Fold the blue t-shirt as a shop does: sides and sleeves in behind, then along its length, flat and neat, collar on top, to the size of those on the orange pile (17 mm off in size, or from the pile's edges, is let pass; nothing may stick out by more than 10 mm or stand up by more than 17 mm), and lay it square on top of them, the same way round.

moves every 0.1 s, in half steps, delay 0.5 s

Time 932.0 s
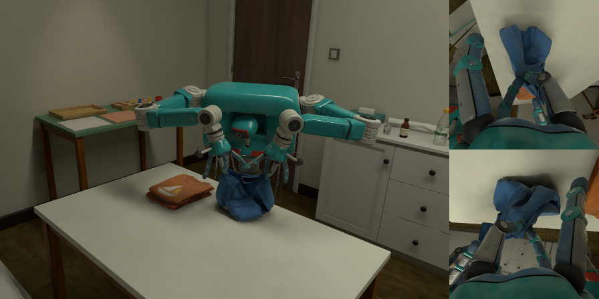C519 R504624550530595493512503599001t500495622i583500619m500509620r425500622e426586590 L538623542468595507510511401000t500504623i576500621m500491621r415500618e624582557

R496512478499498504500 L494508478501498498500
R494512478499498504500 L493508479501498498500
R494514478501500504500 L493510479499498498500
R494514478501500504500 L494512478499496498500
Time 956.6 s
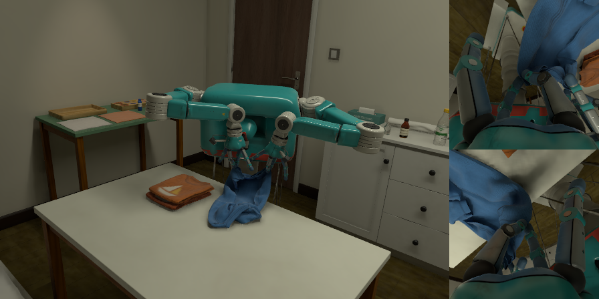C519 R513632589505600499564498576000t500497625i581500620m500507628r417500619e440571574 L545633580479596516453504412000t500504623i576500621m500492621r415500618e625588548

R493502471501508502500 L495502495497500503500
R493504471499510502500 L495502495497500503500
R495506474499508502500 L496500493497498503500
R496506476499508502500 L495500495497498503500
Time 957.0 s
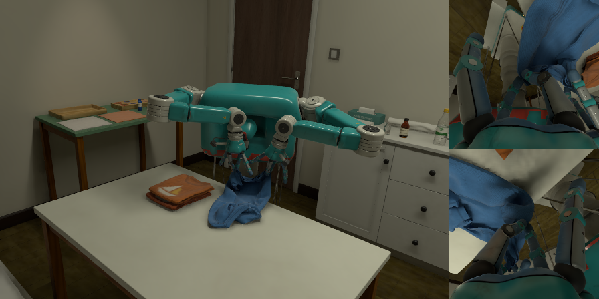C519 R513636588503600499569499572000t500497625i581500620m500507628r417500619e441573574 L545637581477596516453504412000t500504623i576500621m500492621r415500618e626590549

R495508480499506504500 L495502495497500503500
R497510481501506504500 L497504495497500503500
R499512483501506502500 L497502495497500503500
R496516484499506502500 L497502497497500503500
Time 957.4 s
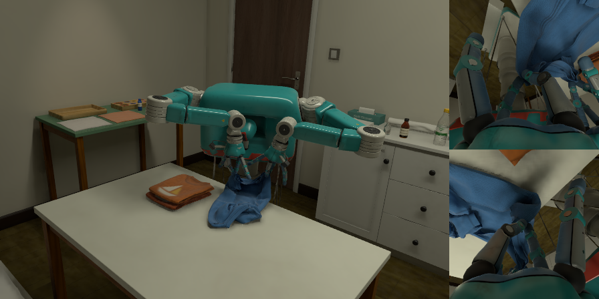C519 R512637582501600500574499567000t500497625i581500620m500507628r417500619e439574574 L545638580475596515453501412000t500504623i576500621m500492621r415500618e627591549

R496518484499504502500 L495502496495500505500
R498518485499504502500 L495502495
R498518485499506502500 L495500495497500503500
R497516487499506502500 L495500496497500503500
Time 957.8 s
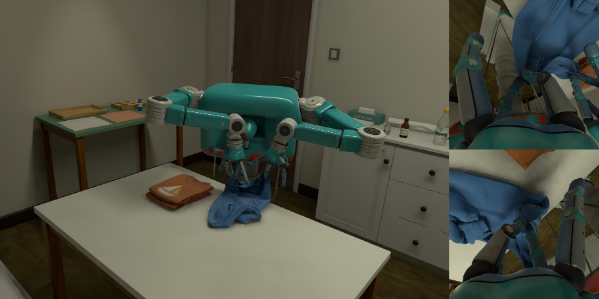C519 R511639577499600500577501564000t500497625i582500620m500507628r417500619e439575574 L544639578472595512454498411000t500504623i576500621m500492621r415500618e628592550

R499514489499504502500 L497500497497500503500
R498512491499502502500 L499502498497500503500
R499510496499502502500 L499500498498500501500
R499506498
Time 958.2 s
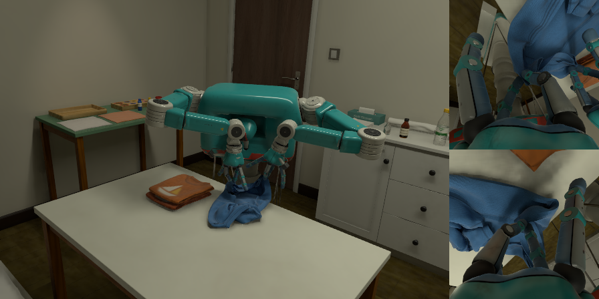C519 R510643574497600501579502561000t500497625i582500620m500507628r417500619e440578574 L543639577470595510454494412000t500504623i576500621m500492621r415500618e628593550

R500502500500502500500
R500498500 L500498500
hold
L499498502
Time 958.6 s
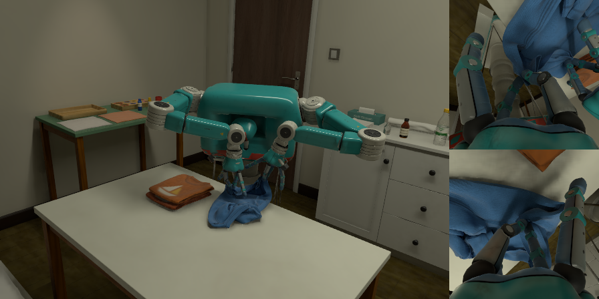C519 R510648570496600501581503558000t500497625i582500620m500507628r417500619e440580574 L542640575467594508454491412000t500504623i576500621m500492621r415500618e629594551

hold
hold
hold
hold
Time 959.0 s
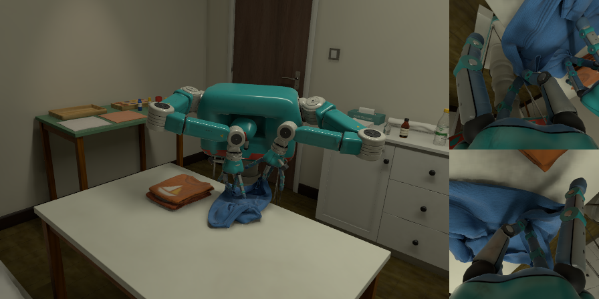C519 R510649570495600501582503557000t500497625i582500619m500507628r417500619e441581574 L541640575467594507454491412000t500504623i576500621m500492621r415500618e628594551

R501498498 L501498498
R500498494 L499498496
R498496491499502502500 L500498494
R497496487499504502500 L498498491
R498496485500504500500 L499500489
R497498487500504500500 L499500489499500502500
R497498489500504500500 L499500489e504496501
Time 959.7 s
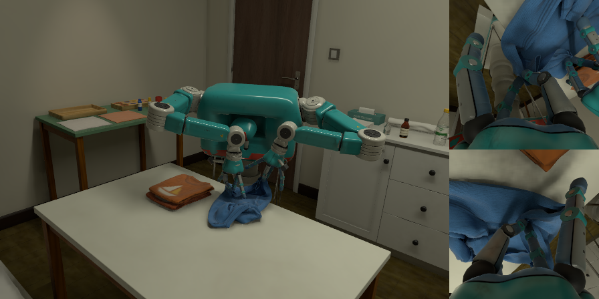C519 R510649569495600501582503557000t500497625i582500619m500507628r417500619e441581574 L541640574467594507454491412000t500504623i576500621m500492621r415500618e628594551

R500498494500504500500 L500502492e500494500
R499500496500506500500 L499502496
R500504500498506499500 L499502498
R499508502499504498500 L500504500
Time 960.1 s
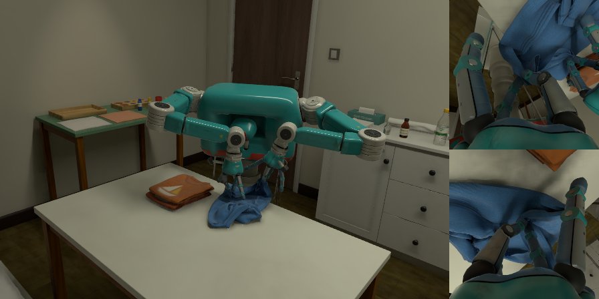C519 R509648566495600501584504555000t500497625i582500619m500507628r417500619e441580574 L541641572467594507454491412000t500504623i576500621m500492621r415500618e629594551

R499510502499504498500 L500504500
R501508504 L501502502
R502506509 L501502502
R503502511 L503500505
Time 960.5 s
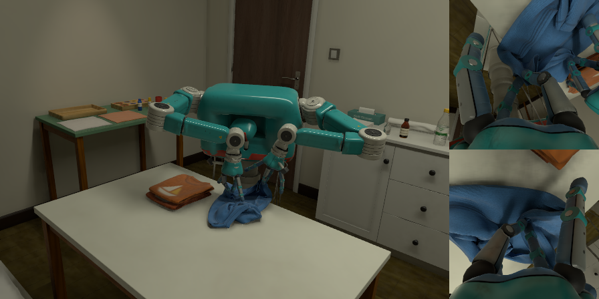C519 R509649564495600501586504551000t500497625i583500619m500507628r417500619e440581574 L541642570466594507454490412000t500504623i576500621m500492621r415500618e629593551

R503500511 L501500504
R504500509e502494499 L501500504
R502500507 L501498504
hold
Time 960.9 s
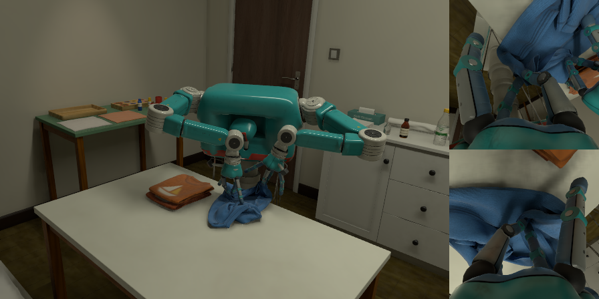C519 R509651565496600500587503550000t500497625i583500619m500507628r417500619e440582574 L541643570466594507454490412000t500504623i576500621m500492621r415500618e629594551

hold
hold
hold
hold
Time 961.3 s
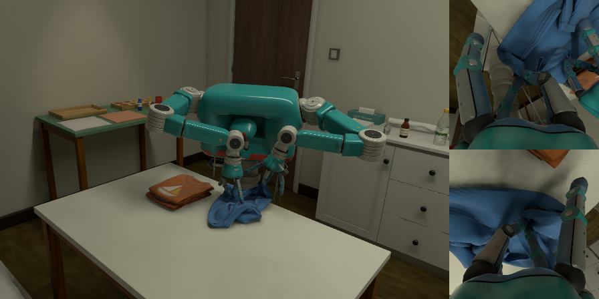C519 R510652567496600500587503550000t500497625i583500619m500507628r417500619e440582574 L541643571466594507454490412000t500504623i576500621m500492621r415500618e630595551

hold
Rt500520485i504500498m500465475r497500498
Rt500502495i507500495m500486489r496500497
Rt500482499i511500492m500513497r491500493
Rt500474500i508500494m500523497
Rt500475499i506500495m500527496r492500494
Rt500486499i505500496m500518498
Rt500496499m500507499
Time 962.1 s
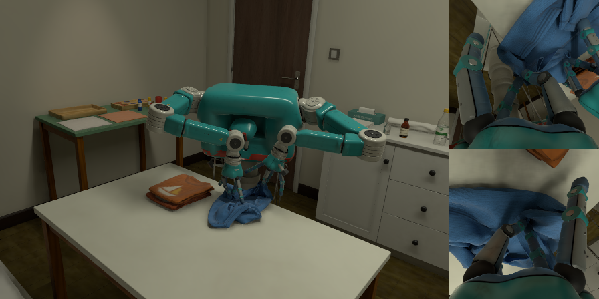C519 R510652567496600500587503550000t500496625i584500618m500507628r417500619e441582574 L541643571466594507454490412000t500504623i576500621m500492621r415500618e630595551

hold
Rr497500497
Rr497500497
R502496501
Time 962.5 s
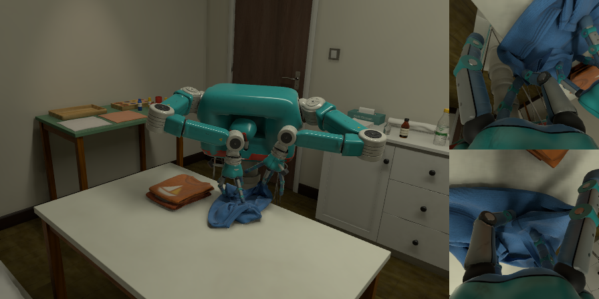C519 R510652567496600500587503550040t500472623i593500611m500526623r412500615e441582574 L541643571466594507454490412000t500504623i576500621m500492621r415500618e630595551

R502494501r496500497
R499492502
R499492502r497500497
R499490502r497500497
R501488502r496500497
R502484501
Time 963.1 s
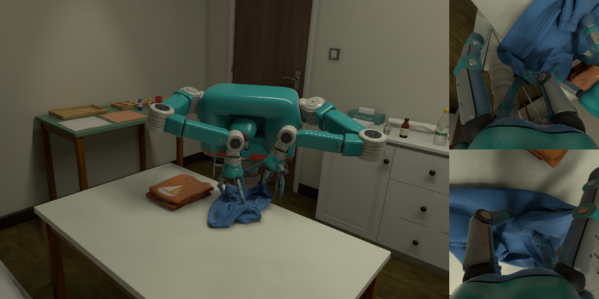C519 R510652567496600500587503550045t500470623i596500609m500529623r410500614e441582574 L541643571466594507454490412000t500504623i576500621m500492621r415500618e630595551

R500482500
R500478500
R501476502
R500478500
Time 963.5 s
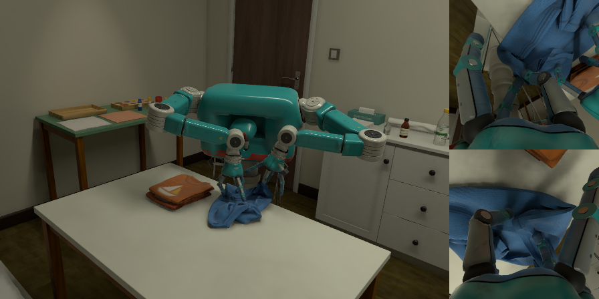C519 R510651567496600500587503550045t500470623i596500609m500529623r407500611e440581574 L541643571466594507454490412000t500504623i576500621m500492621r415500618e630595551

R499484498501498498500
R499486496501496498500
R500486494501496498500
R502486492499496498500
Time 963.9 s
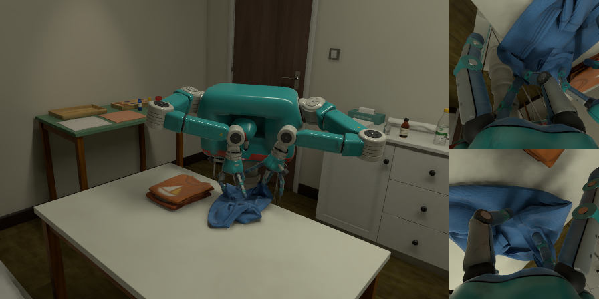C519 R510647567496600500587503550045t500470623i596500609m500529623r404500609e440579574 L541643571466594507454490412000t500504623i576500621m500492621r415500618e630595551

R503486490499494498500
R501486490
R501484490501496498500
R501482488501492498500
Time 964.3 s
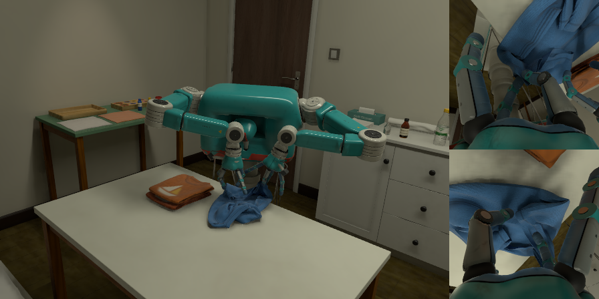C519 R509644566497600501586502551045t500470623i596500609m500529623r404500609e439578574 L541643571466594507454490412000t500504623i576500621m500492621r415500618e630595551

R502482486499488498500
R502482484498486499500
R501480482500486500500
R503478482500484500500
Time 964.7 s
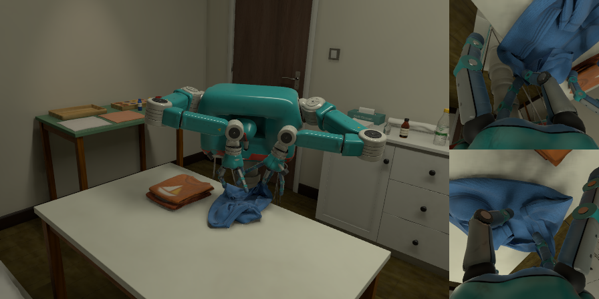C519 R510641564499600500584501554045t500470623i596500609m500529623r404500609e439576574 L541643571466594507454490412000t500504623i576500621m500492621r415500618e630595551

R503478480500484500500
R504482478500484500500
R505488476500484500500
R505492476500484500500
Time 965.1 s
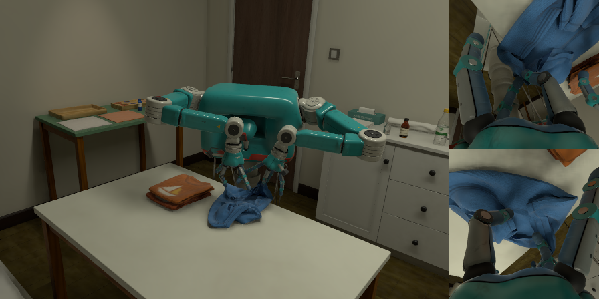C519 R510637560500600500579500562045t500470623i596500609m500529623r404500609e439575574 L541643571466594507454490412000t500504623i576500621m500492621r415500618e630595551

R507496475499484502500
R508496471498484501500
R511498470498484499500
R513498468500482500500
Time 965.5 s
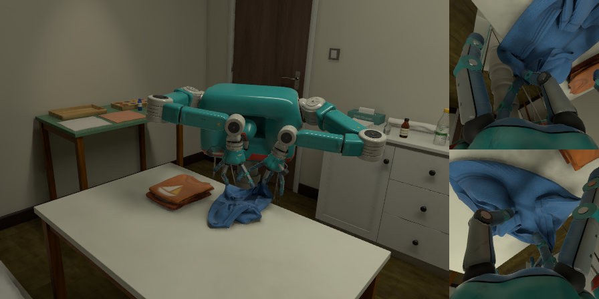C519 R511634555500600501570499571045t500470623i596500609m500529623r404500609e440573574 L541643571466594507454490412000t500504623i576500621m500492621r415500618e630595551

R514498466500482500500
R514496464498484499500
R515496463498484499500
R512496470500486500500
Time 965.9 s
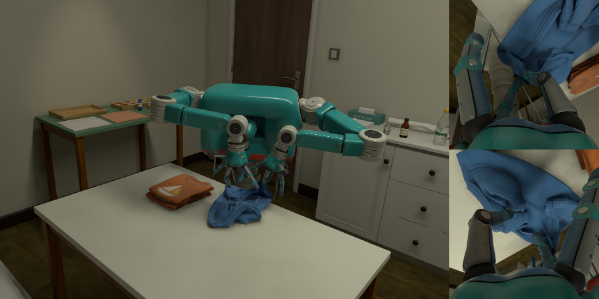C519 R512633549500600500561500579045t500470623i596500609m500529623r404500609e443574573 L541643571466594507454490412000t500504623i576500621m500492621r415500618e630595551

R508498488
hold
hold
R499496502
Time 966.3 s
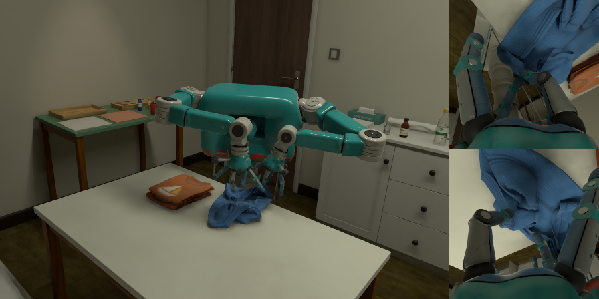C519 R515633541500600501550500587045t500470623i596500609m500529623r404500609e448575572 L541643571466594507454490412000t500504623i576500621m500492621r415500618e630595551

R501498498498500499500
R504498495498498499500
R507500491498496499500
R510500488496494499500
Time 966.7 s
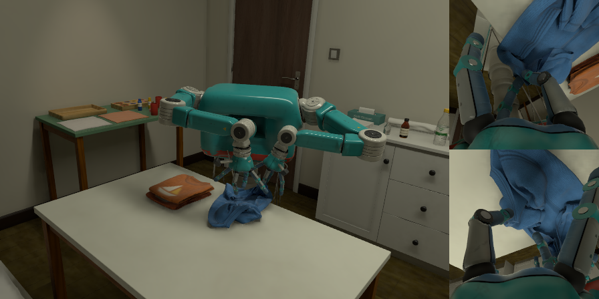C519 R517633538500600501546499589045t500470623i596500609m500529623r404500609e452575572 L541643571466594507454490412000t500504623i576500621m500492621r415500618e630595551

R513502485494492498500
R514502481492490498500
R517502478492488498500
R519504476492488498500
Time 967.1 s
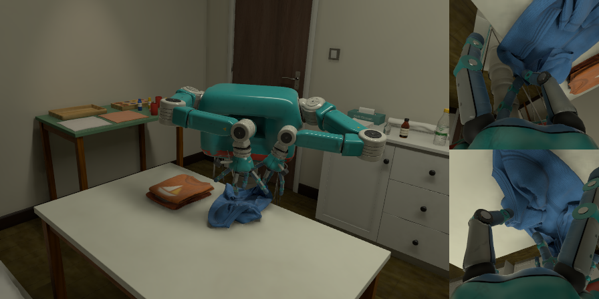C519 R517634537500600500545500589045t500470623i596500609m500529623r404500609e452575572 L541643571466594507454490412000t500504623i576500621m500492621r415500618e630595551

R518504474492488498500
R518504474492488498500
R518502474492488498500
R517502476492488498500e523496500
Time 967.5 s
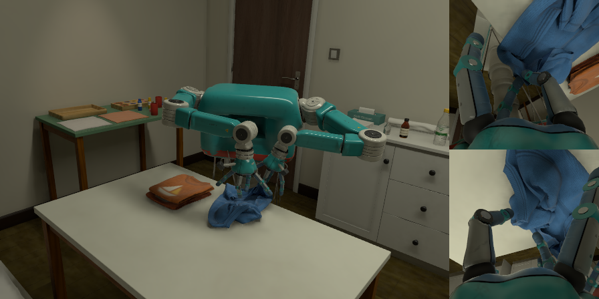C519 R520635533502600496539503592045t500470623i596500609m500529623r404500609e455576571 L541643571466594507454490412000t500504623i576500621m500492621r415500618e630595551

R514502479492490498500e516498500
R513502483492492498500 L501498502
R510502488496494499500
R507498490496494499500
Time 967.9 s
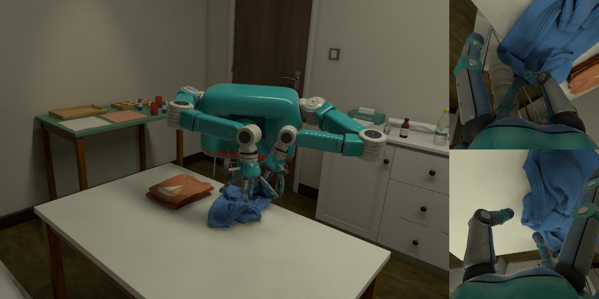C519 R524636527504599491530507595045t500470623i596500609m500529623r404500609e460578571 L541643571466594507454490412000t500504623i576500621m500492621r415500618e630595551

R505498495
hold
hold
R502498507t500503500m500496500
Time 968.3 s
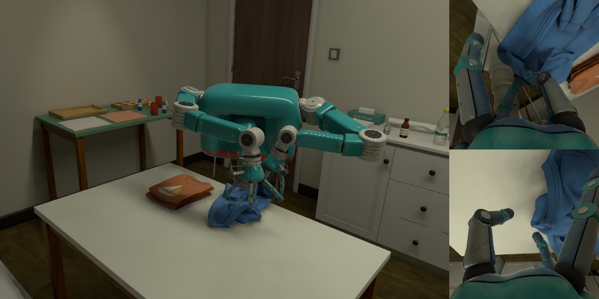C519 R527638522507599486524512596045t500470623i596500609m500529623r404500609e464578571 L541643571466594507454490412000t500504623i576500621m500492621r415500618e630595551

R505500512499498502500t500511500m500488500
R506502516t500511500m500489500
R509504521499498502500t500503499m500495498
R510506525501496504500t500509496i498500502m500485493r503500503
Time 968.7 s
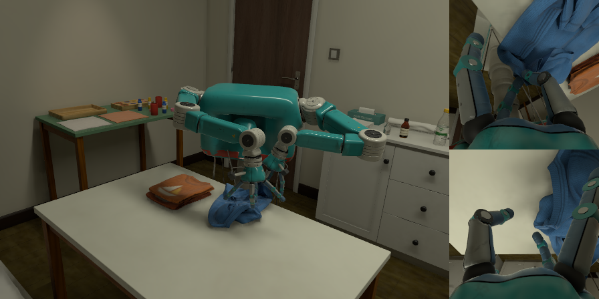C519 R528638521507599485521513597045t500470623i596500609m500529623r404500609e465579571 L541643571466594507454490412000t500504623i576500621m500492621r415500618e630595551

R511508528501496504500t500502500i500500499m500497499r500500499
R511512528499496504500t500509497i499500501m500488496r502500502
R508514525499496504500t500512494i496500503m500484491r504500503
R506516516501496504500t500498502i502500498m500504503r498500498
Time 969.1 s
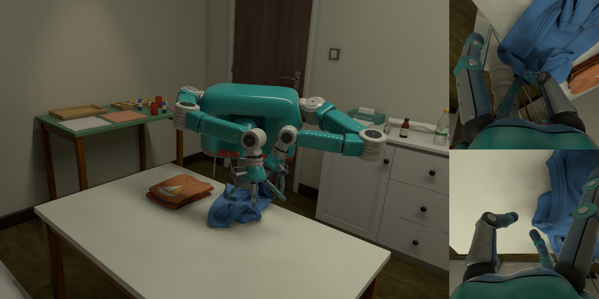C519 R529638523507599485520513597027t500480623i596500609m500520623r404500609e465579571 L541643571466594507454490412000t500504623i576500621m500492621r415500618e630595551

R505518512501496504500t500499501i501500499m500500501r498500498
R504520509499496504500t500491505i504500497m500513507r496500497
R502520507t500496502
R501522502
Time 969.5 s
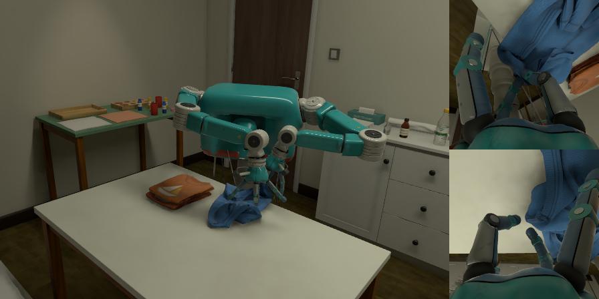C519 R531641529504599485517514598012t500486621i594500611m500511620r406500611e465579571 L541643571466594507454490412000t500504623i576500621m500492621r415500618e630595551

R501522502501500502500
R501520502501498502500
R501518502
R501512502
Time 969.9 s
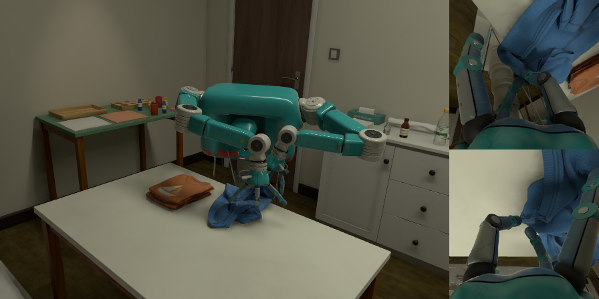C519 R532646531501599485514515598014t500485622i596500609m500512621r404500609e466581571 L541643571466594507454490412000t500504623i576500621m500492621r415500618e630595551

R499508502
hold
hold
hold
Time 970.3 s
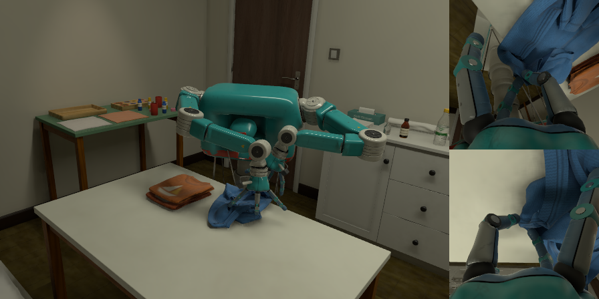C519 R532651531500599486513514598021t500483623i596500609m500517623r404500609e468584572 L541643571466594507454490412000t500504623i576500621m500492621r415500618e630595551

R502498501501500504500t500505500m500496500
R502500501502502509500
R501502502501502511500t500505500m500495500
R499502502500500508500t500505500m500495500
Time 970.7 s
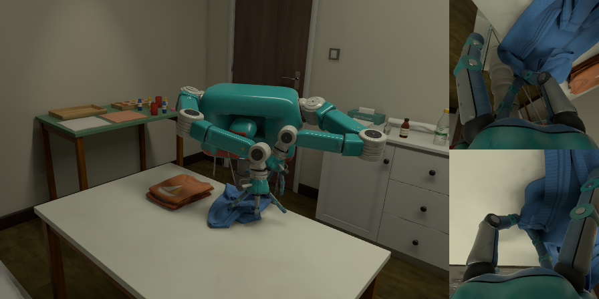C519 R532653531501599486513514598021t500483623i596500609m500517623r404500609e468586572 L541643571466594507454490412000t500504623i576500621m500492621r415500618e630595551

R500500500500500506500t500505500m500495500
R502500501500500506500t500505500m500495500
R501500502501502504500t500505500m500495500
R499498502501502502500t500505500m500495500
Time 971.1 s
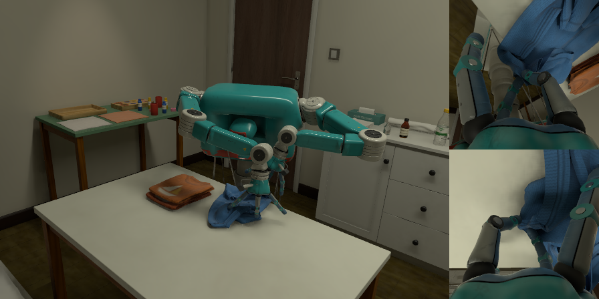C519 R532654531497599487513514598016t500486623i596500609m500515623r404500609e470586572 L541643571466594507454490412000t500504623i576500621m500492621r415500618e630595551

Rt500505500m500494500
Rt500505500m500493501
Rt500506499m500491500
Rt500505498m500490499
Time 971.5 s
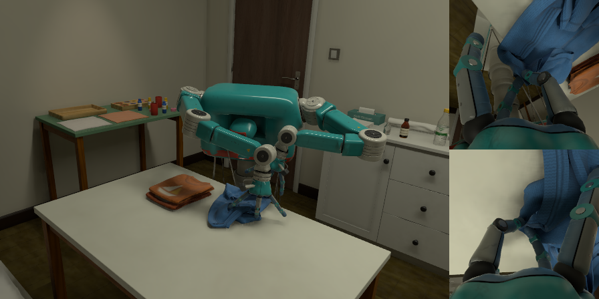C519 R532655531491599487512514598004t500492623i596500609m500509623r404500609e474586573 L541643571466594507454490412000t500504623i576500621m500492621r415500618e630595551

Rt500511493i499500500m500481490r501500501
Rt500517489i497500503m500471482r503500503
Rt500521485i495500504m500464474r506500505
Ri494500504r507500505
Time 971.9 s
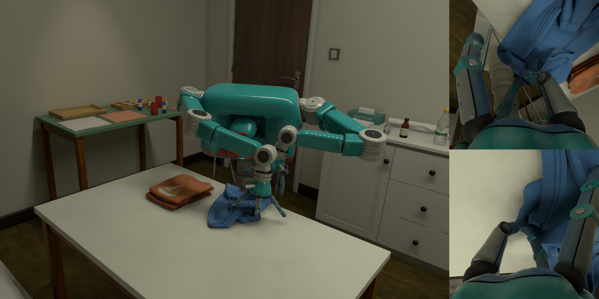C519 R532655531490599488513513598000t500495625i596500609m500507626r404500609e475586573 L541643571466594507454490412000t500504623i576500621m500492621r415500618e630595551

Ri494500504r506500504
Ri494500504r505500504
Ri494500504r506500504
Ri494500503
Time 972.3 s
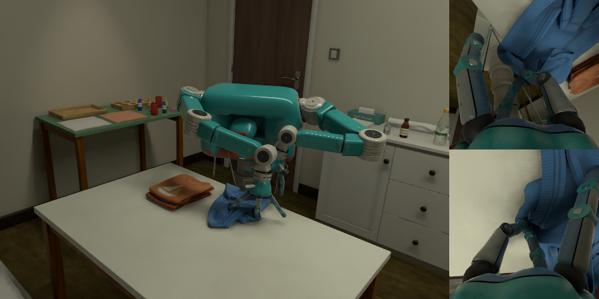C519 R532655531490599488513513598000t500499623i593500612m500505627r406500610e475586573 L541643571466594507454490412000t500504623i576500621m500492621r415500618e630595551

R499494502i494500503
R500490500498498499500i495500503r504500502
R500486500i494500503r504500502
R501484498498500499500r504500502
R501482496496498499500i497500501r504500502e499484498
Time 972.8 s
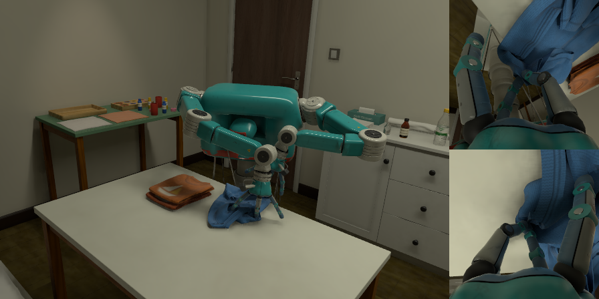C519 R532655531490599488513513598000t500499623i585500617m500505627r413500616e475586573 L541643571466594507454490412000t500504623i576500621m500492621r415500618e630595551

R500480494
R498478493496498499500r503500501
R498480491497498497500
R501482488495498496500r502500501
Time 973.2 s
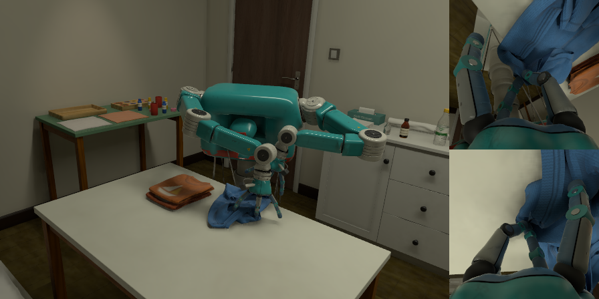C519 R532653531491599487512514598000t500499623i579500620m500505627r419500619e474585573 L541643571466594507454490412000t500504623i576500621m500492621r415500618e630595551

R502482486492496498500
R500484485492496498500
R500486484494496498500t500498500i508500496m500498496r492500496
R500490484494496498500t500497500i513500493r487500492
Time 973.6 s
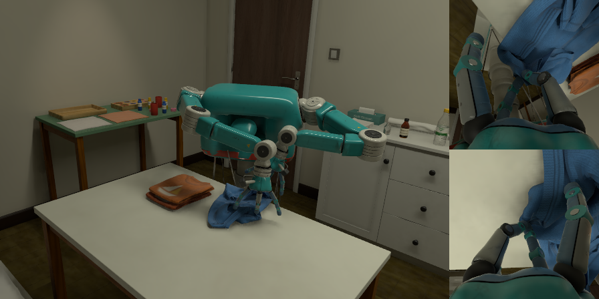C519 R532650530492598485511516598000t500499623i576500622m500505627r423500621e473582572 L541643571466594507454490412000t500504623i576500621m500492621r415500618e630595551

R499492487494496498500i515500491m500499496r485500490
R499494489t500501499i512500492m500495496r488500492
R500494492t500502498i506500496m500492495r493500496
R501496498498500499500t500503498i501500499r499500500
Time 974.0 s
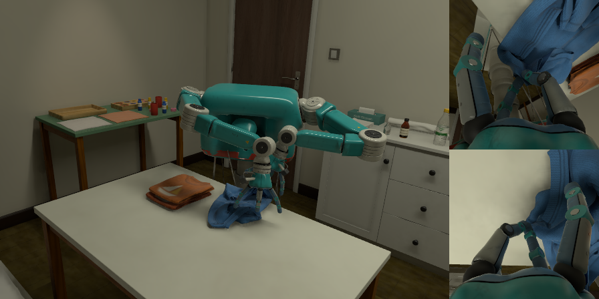C519 R532646526494598480509521597000t500499623i576500622m500505627r424500622e472581572 L541643571466594507454490412000t500504623i576500621m500492621r415500618e630595551

Ri498500502r503500502
R499498502i498500501r501500501
Rt500502499i497500502
Ri499500501
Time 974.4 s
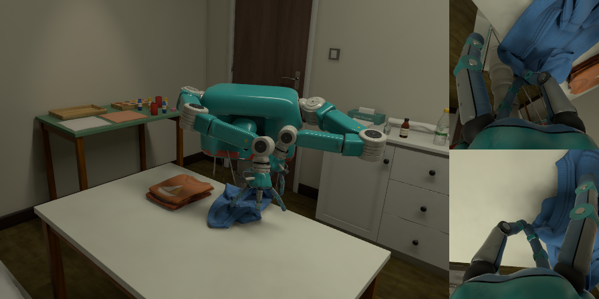C519 R532645523496597476507524597000t500497623i590500614m500507625r411500614e472580572 L541643571466594507454490412000t500504623i576500621m500492621r415500618e630595551

R501496504502500501500t500496500i503500497m500499497
R500496506t500485501i504500497m500511499r497500497
R500496508504502499500t500479501i508500494m500518499r497500497
R497498510506504500500t500482501m500518501r497500497
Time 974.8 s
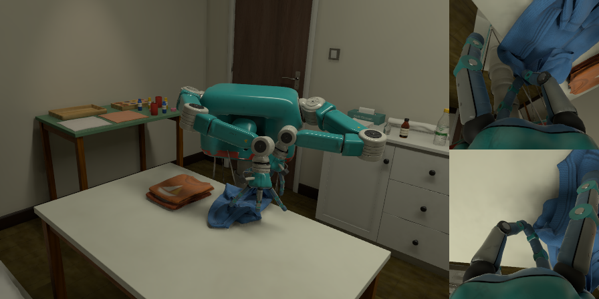C519 R532645522496597476507525597000t500497622i591500613m500506625r410500614e472580572 L541643571466594507454490412000t500504623i576500621m500492621r415500618e630595551

R499498510506504500500m500512500r494500495
R501498513508504500500i503500497
R498498514510504501500t500499500
R499500512510504501500i501500499r498500498
